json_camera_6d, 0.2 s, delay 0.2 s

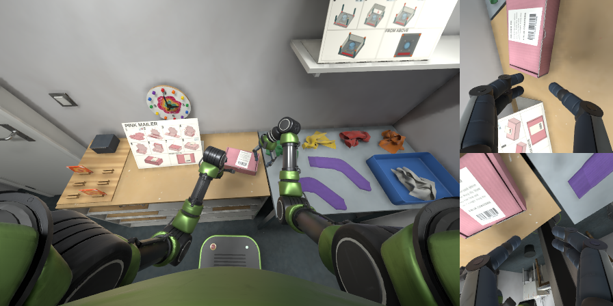R 175 44 821, -11 82 56, 84 38 -39, 50, tips 0 -34 145, 12 33 146, -12 33 147. L -41 71 847, 16 -6 99, -20 97 9, 40, tips 0 29 145, 12 -28 146, -12 -28 146. Base. Camera 1686, 0 -55 -83
{"right": {"position": [0.175, 0.044, 0.821], "rotation": [0.535, -0.425, 0.730, 0.838, 0.377, -0.395], "gripper": 0.050, "thumb": [0.000, -0.034, 0.145], "index": [0.012, 0.033, 0.146], "middle": [-0.012, 0.033, 0.147]}, "left": {"position": [-0.041, 0.071, 0.847], "rotation": [0.966, 0.216, -0.142, -0.204, 0.975, 0.091], "gripper": 0.040, "thumb": [0.000, 0.029, 0.145], "index": [0.012, -0.028, 0.146], "middle": [-0.012, -0.028, 0.146]}, "base": [0.000, 0.000, 0.000]}

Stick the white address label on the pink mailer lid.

{"done": true}
